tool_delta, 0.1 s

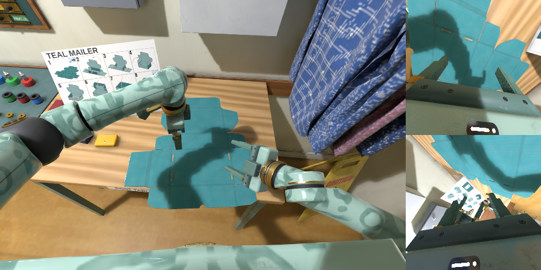R 89 484 268, -59 49 64, -23 66 -72, 69. L -86 501 373, -4 100 8, -15 -9 98, 110. Base. Camera 1457, 0 82 58, 100 0 0

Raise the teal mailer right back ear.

R531486513501521525460 L481490563507497512478 B500500500
